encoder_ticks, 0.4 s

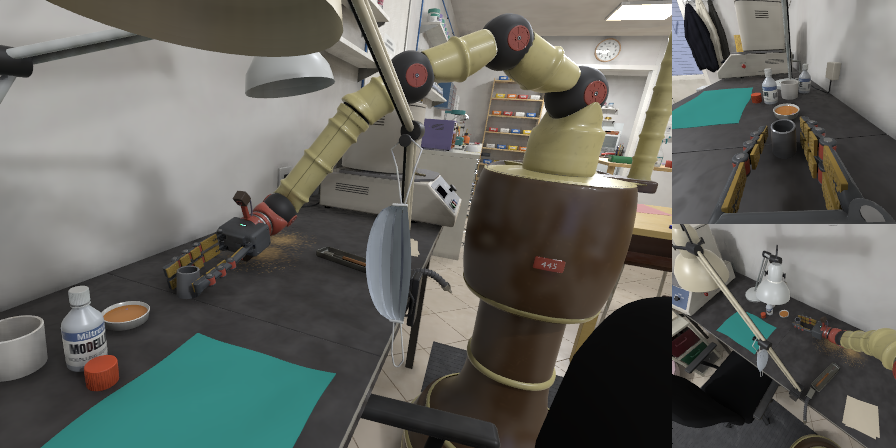R joints 61 65 38 42 110 59 34, 634 -618 30, 97 -7 -25, -7 -100 0, 52. Torso joints 259. Camera 1088 -185 313, -90 -34 -28, -37 93 8
2738,2793,2475,2523,3299,2721,2433,52,259

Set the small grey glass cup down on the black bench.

2758,2745,2502,2562,3291,2737,2417,84,259
